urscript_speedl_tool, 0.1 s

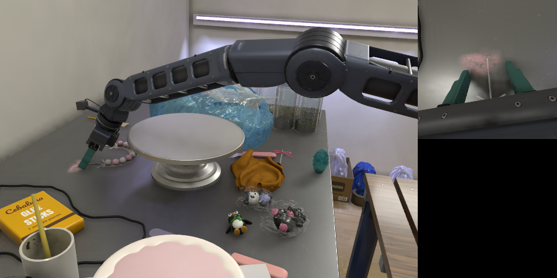R -335 491 919, -53 85 -3, -6 0 100, 62. Camera 510, 1 42 91, 100 -3 0

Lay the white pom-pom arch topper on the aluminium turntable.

speedl(in_tool([-0.006, 0.001, 0.009, 0.00, 0.00, 0.00]), a=5)
rq_move(110)
